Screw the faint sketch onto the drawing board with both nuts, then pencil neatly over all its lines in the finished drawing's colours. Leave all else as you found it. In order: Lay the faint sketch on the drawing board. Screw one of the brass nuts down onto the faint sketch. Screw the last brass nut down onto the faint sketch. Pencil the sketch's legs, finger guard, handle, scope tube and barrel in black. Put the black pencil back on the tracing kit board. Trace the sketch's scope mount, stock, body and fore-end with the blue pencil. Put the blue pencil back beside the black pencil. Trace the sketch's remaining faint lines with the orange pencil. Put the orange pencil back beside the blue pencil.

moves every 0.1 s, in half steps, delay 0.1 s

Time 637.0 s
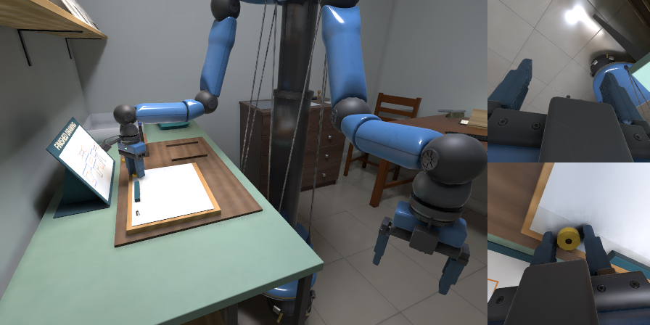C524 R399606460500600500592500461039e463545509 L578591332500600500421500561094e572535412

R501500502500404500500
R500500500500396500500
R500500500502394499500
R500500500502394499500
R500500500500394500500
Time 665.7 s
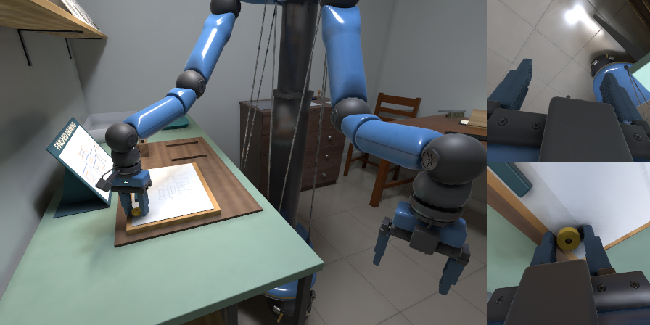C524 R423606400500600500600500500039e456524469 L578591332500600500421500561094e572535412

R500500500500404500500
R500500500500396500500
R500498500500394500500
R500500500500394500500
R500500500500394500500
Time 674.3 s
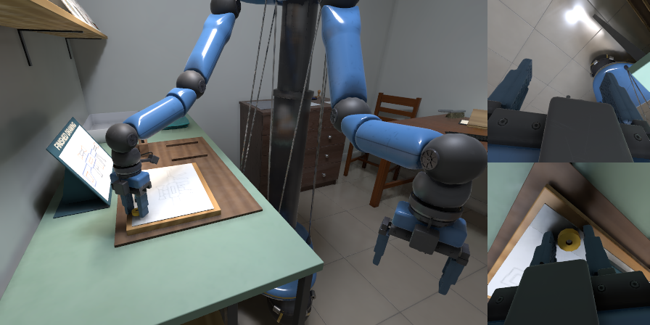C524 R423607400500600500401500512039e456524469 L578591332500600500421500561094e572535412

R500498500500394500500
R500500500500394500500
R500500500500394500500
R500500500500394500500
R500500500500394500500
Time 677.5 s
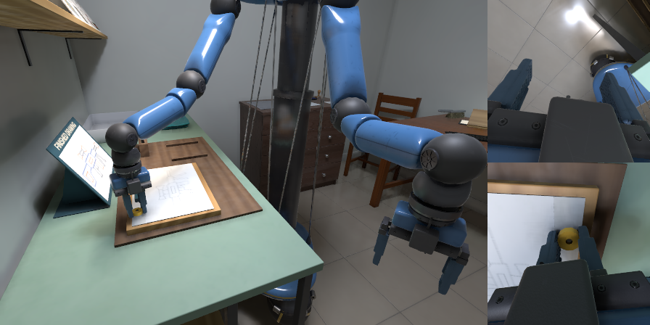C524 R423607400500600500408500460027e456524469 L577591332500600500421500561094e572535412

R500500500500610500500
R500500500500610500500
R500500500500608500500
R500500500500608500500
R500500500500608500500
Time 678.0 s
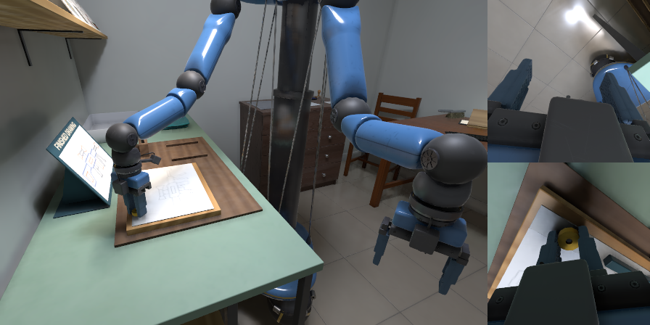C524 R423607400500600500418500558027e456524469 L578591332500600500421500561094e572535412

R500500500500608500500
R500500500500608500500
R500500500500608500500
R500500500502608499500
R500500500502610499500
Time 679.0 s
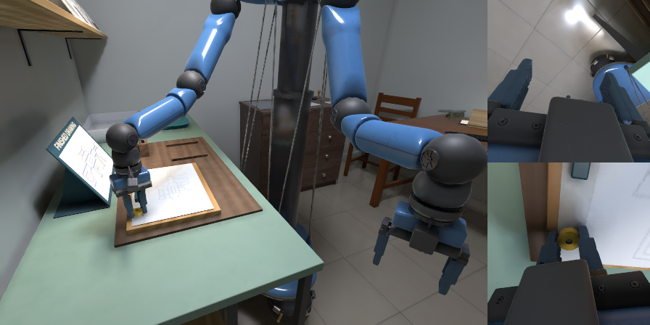C524 R423607400500600500593500537027e456524469 L578591332500600500421500561094e572535412

R500500500500588500500
R500500500500566500512
R500500500500542500500
R500500500500522500500
R500500500500504500500
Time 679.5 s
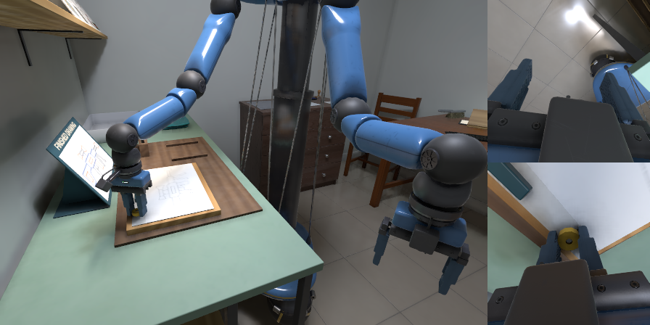C524 R423607400500600500599500484029e456524469 L578591332500600500421500561094e572535412

R500500500500488500500
R500498500500466500500
R501498502500446500500
R501500502500422500500
R500500500500404500500
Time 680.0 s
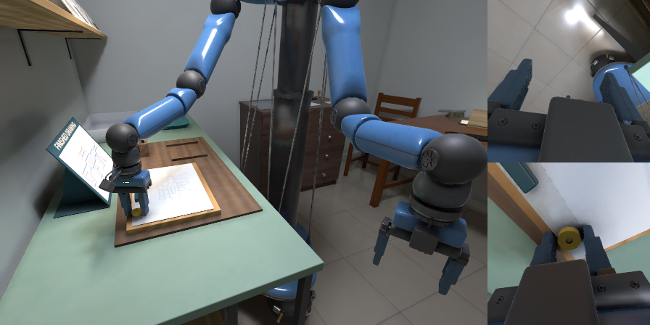C524 R423607400500600500599500513039e456524469 L578591332500600500421500561094e572535412

R500498500500396500500
R500500500500394500500
R500500500500394500500
R500498500500394500500
R501500502500394500500
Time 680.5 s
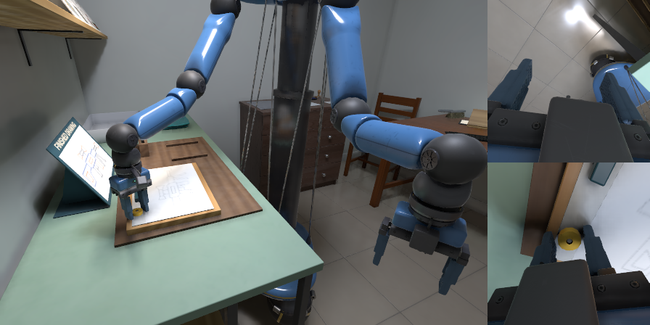C524 R423607400500600500544500590039e456524469 L578591332500600500421500561094e572535412

R501500502500396500500
R500500500500396500500
R500500500500394500500
R500498500500394500500
R500498500500394500500
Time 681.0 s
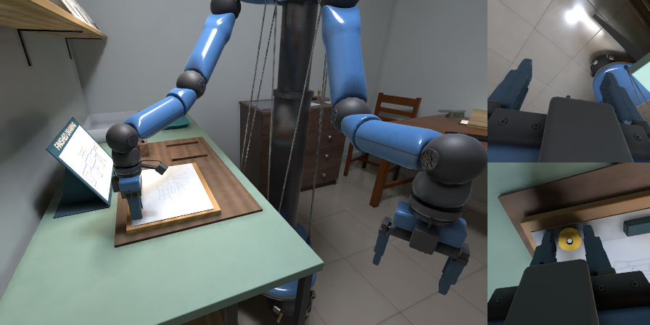C524 R423607400500600500448500585039e456524469 L578591332500600500421500561094e572535412

R500500500500394500500
R498500501500394500500
R499498503501394502500
R501498502501394502500
R502500499500394500500
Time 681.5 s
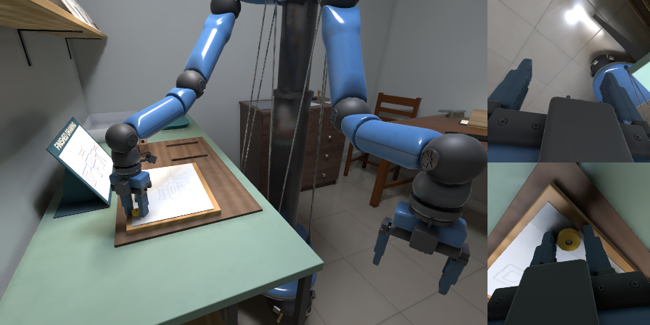C524 R423607400500600500400500492039e456524469 L578591332500600500421500561094e572535412

R500500500500394500500
R500500500500396500500
R500500500500394500500
R500498500500394500500
R501498502500394500500
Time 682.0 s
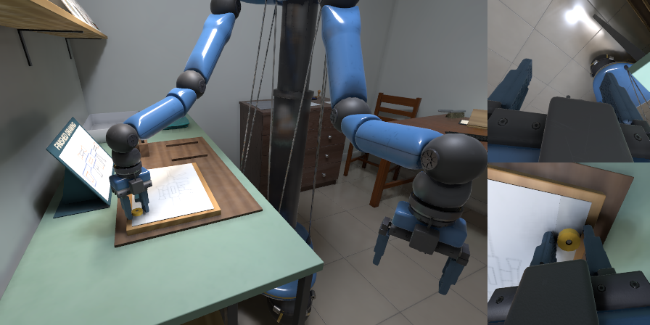C524 R423607400500600500453500412039e456524469 L578591332500600500421500561094e572535412

R501500502500394500500
R500500500500394500500
R500500500500396500500
R500500500500398500500
R500500500500414500500
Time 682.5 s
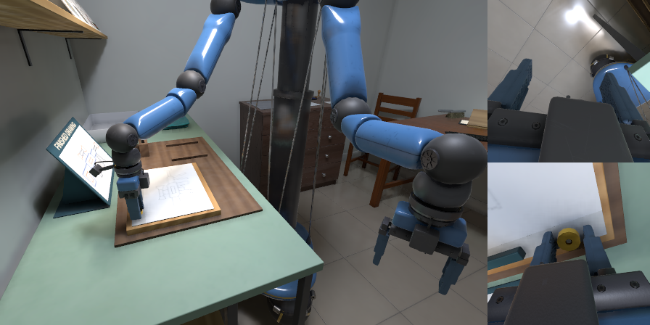C524 R423607400500600500539500408039e456524469 L578591332500600500421500561094e572535412

R500498500500434500480
R500498500500458500500
R500500500500478500500
hold
R500498500500498500500
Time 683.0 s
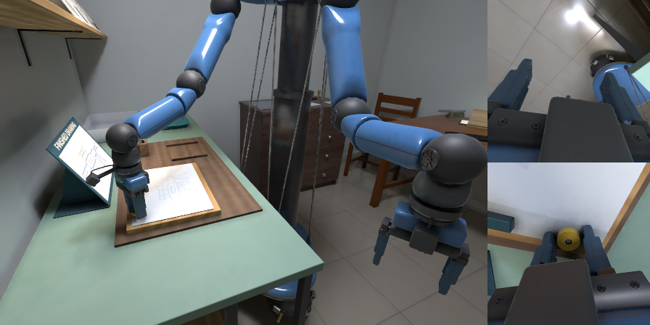C524 R423607400500600500575500434029e456523468 L578591332500600500421500561094e572535412

hold
hold
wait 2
R500498500500518500500
R500498500500540500500
R500498500498570501500
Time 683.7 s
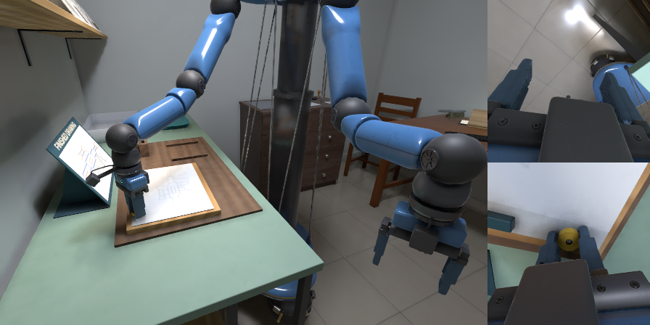C524 R423607400500600500569500428028e456523468 L577591332500600500421500561094e572535412

R500498500498594501500
R500498500500606500500
R502498499500608500500
R502498499500608500500
R502498499499610498500
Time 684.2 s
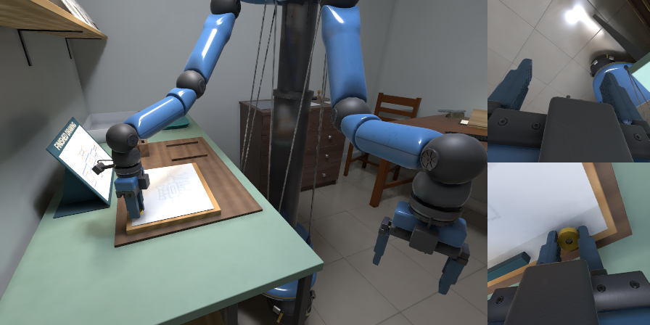C524 R423607400499600500485500401027e456524469 L577591332500600500421500561094e572535412

R502498499499610498500
R502498499500608500500
R502498499500608500500
R502498499500610500500
R502498499500610500500
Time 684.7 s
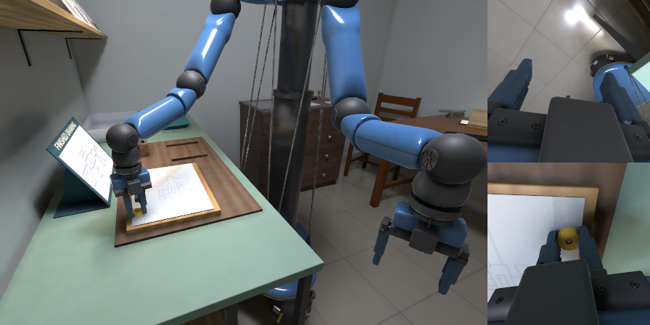C524 R423607400500600500408500462027e456524469 L577591332500600500421500561094e572535412

R501498497500608500500
R501498497500608500500
R499498498500610500500
R499498498500610500500
R499498498500610500500
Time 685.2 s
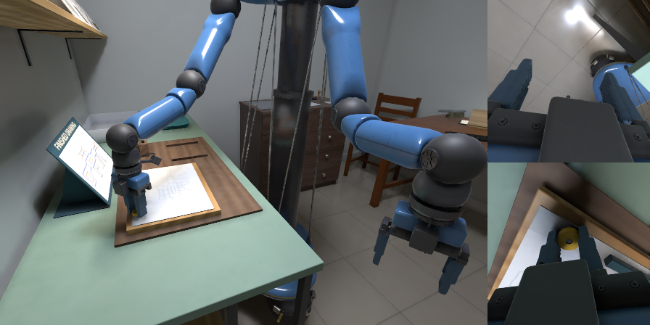C524 R423607400500600500420500560027e456524468 L578591332500600500421500561094e572535412

R499498498500610500500
R499498498500608500500
R499498498500608500500
R499498498501606502500
R500498500501590502500
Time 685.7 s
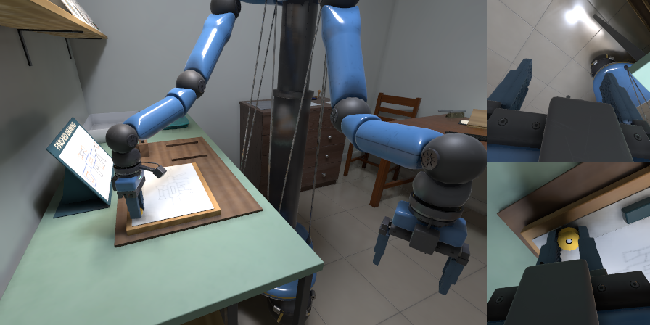C524 R423607400500600500510500600027e456524468 L578591332500600500421500561094e572535412

R500498500500568500500
R500498500500542500500
R498498501500524500500
R500498500500512500500
R500498500500506500500
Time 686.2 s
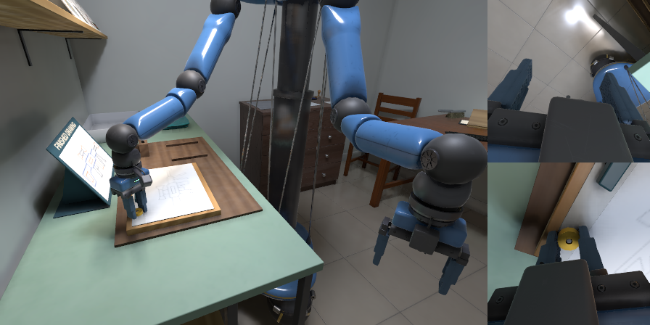C524 R423607400500600500552500586028e456524468 L578591332500600500421500561094e572535412

hold
hold
R500498500500520500500
R500498500500536500500
R500500500500532500500
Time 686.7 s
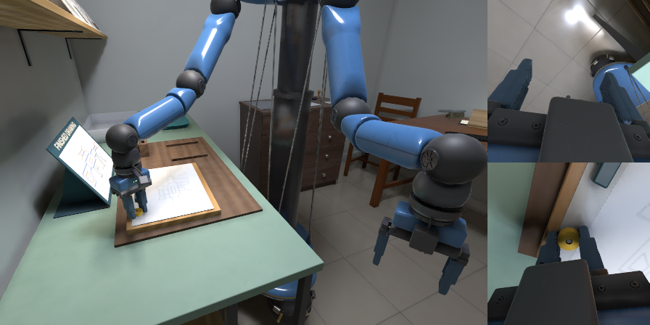C524 R423607400500600500562500578029e456523468 L578591332500600500421500561094e572535412

R500500500500522500500
R500500500500516500500
R500500500500514500500
R500500500500510500500
hold
